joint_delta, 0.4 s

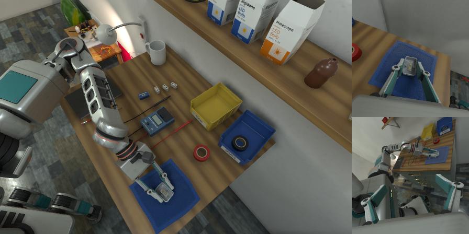R joints 102 30 -20 132 -101 102 10, 416 -49 291, -2 87 -49, 88 -22 -43, 144. L joints 137 76 -108 135 -126 53 20, 627 264 33, 60 -40 -69, -56 -83 0, 38. Torso joints 104. Camera 670 163 689, -5 51 -86, 99 13 2

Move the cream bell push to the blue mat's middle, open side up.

R500500500500500500500501 L500500500500500500500546
